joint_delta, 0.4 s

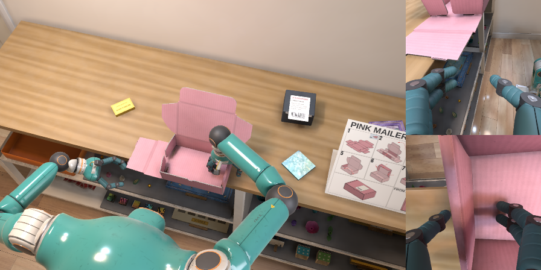R joints 75 42 -65 86 71 -91 -32, 505 -152 24, 0 -10 -99, 0 99 -10, 73, tips 0 -46 146, 12 44 146, -12 45 146. L joints 10 51 -12 99 103 -56 5, 403 238 -24, 28 -79 -54, -96 -22 -16, 53, tips 0 35 145, 12 -34 147, -12 -34 146. Torso joints 468. Base. Camera -222 -340 1459, 50 19 -84, 29 -96 -4

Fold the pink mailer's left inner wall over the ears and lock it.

R501486488485490498505510t500500500i500511501m500508501 L502532493597460549611501t500500500i500500500m500499500 B500500500
